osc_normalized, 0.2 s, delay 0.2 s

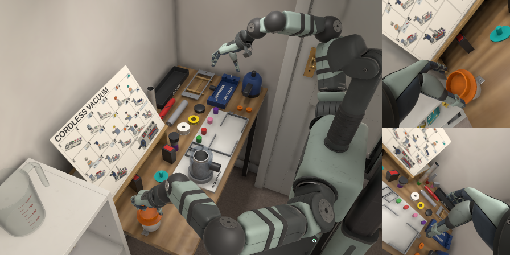R 487 -254 361, 0 0 -100, 100 0 0, 81, tips 13 -10 103, 18 89 104, 3 90 105, -11 90 102. L 551 280 110, 0 -1 -100, -100 0 0, 80, tips 12 7 104, 20 -86 105, 6 -85 105, -9 -34 56. Base. Camera 174 751 1092, 29 -64 -71, -91 -41 0

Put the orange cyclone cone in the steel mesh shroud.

[0.000, 0.000, 0.000, 0.000, 0.000, 0.000, -1.00, 0.000, 0.000, 0.000, 0.000, 0.000, 0.000, 0.000, 0.000, 0.000, 0.000, 0.000, 0.000, -0.002, -0.004, 0.000, 0.000, 0.000, 0.000, -0.98, 0.000, 0.000, 0.000, 0.000, 0.000, 0.000, 0.000, 0.000, 0.000, 0.000, 0.000, 0.000, 0.000, 0.000, 0.000]
